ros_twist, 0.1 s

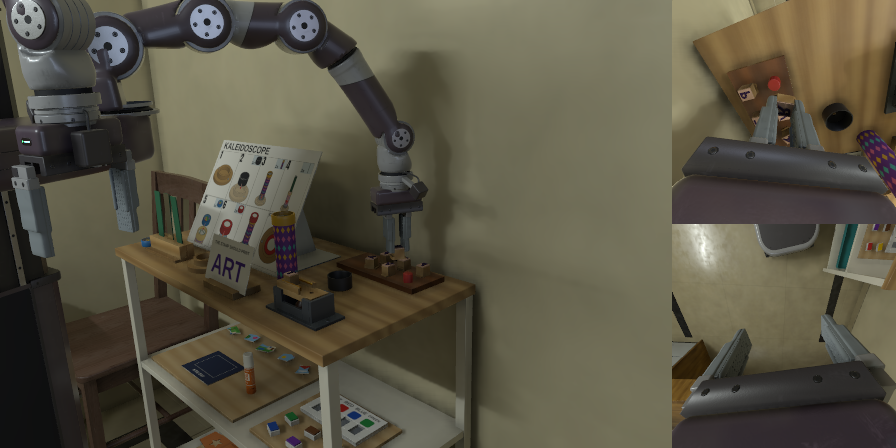R 344 -65 290, 0 0 -100, 0 100 0, 94. L 369 582 91, 0 1 -100, -66 -75 -1, 21. Base. Camera 938 -407 459, -57 78 -27, 81 58 -5

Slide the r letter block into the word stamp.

right_twist: {linear: {x: 0.000, y: 0.000, z: 0.000}, angular: {x: 0.00, y: 0.00, z: 0.00}}
right_gripper: {position: 0.094}
left_twist: {linear: {x: 0.023, y: -0.108, z: 0.041}, angular: {x: 0.00, y: 0.01, z: -1.16}}
left_gripper: {position: 0.000}
cmd_vel: {linear: {x: 0.000, y: 0.000}, angular: {z: 0.00}}
